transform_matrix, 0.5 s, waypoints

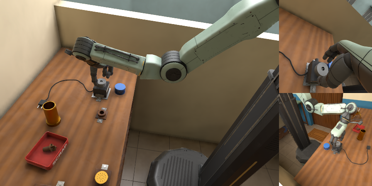R 658 -11 99, 0 0 -100, -22 -98 0, 61, tips 19 16 148, 31 96 150, 8 96 149, -13 49 73. Camera 331 671 704, 13 -73 -67, -95 -28 11
matrix: 0.975 -0.222 0.005 0.658 -0.222 -0.975 0.001 -0.011 0.004 -0.002 -1.000 0.099; gripper: 0.061; thumb: 0.019 0.016 0.148; index: 0.031 0.096 0.150; middle: 0.008 0.096 0.149; ring: -0.013 0.049 0.073

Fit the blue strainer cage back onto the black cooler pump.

matrix: 0.966 -0.160 0.201 0.612 -0.158 -0.987 -0.025 -0.035 0.203 -0.008 -0.979 0.115; gripper: 0.071; thumb: 0.019 0.011 0.149; index: 0.030 0.100 0.150; middle: 0.008 0.101 0.149; ring: -0.013 0.048 0.079
